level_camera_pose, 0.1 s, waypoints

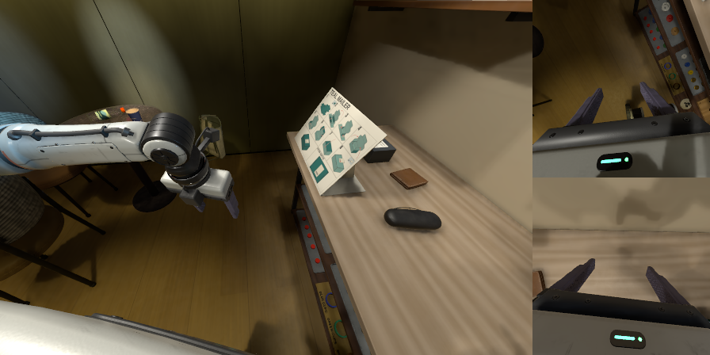R 746 353 171, 31 95 3, 1 3 -100, 121. L -130 399 279, 5 98 21, 98 0 -21, 88. Base. Head 12 45. Camera 549, 0 71 71, 100 0 0
R686588293531595503501503400121 L467600320505598521598500479088 B500500500 E500500

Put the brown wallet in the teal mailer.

R686588293532595503500503400121 B544502558
